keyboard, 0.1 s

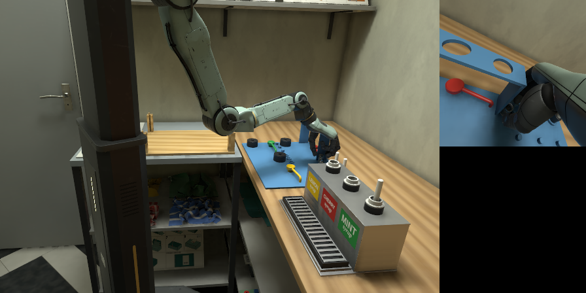R 439 480 1172, 7 99 11, 99 -5 -15, 32, tips 19 31 149, 31 81 150, 8 82 150, -13 48 80. Base. Camera 533, 1 37 93, 100 -3 0

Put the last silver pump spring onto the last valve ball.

> f4
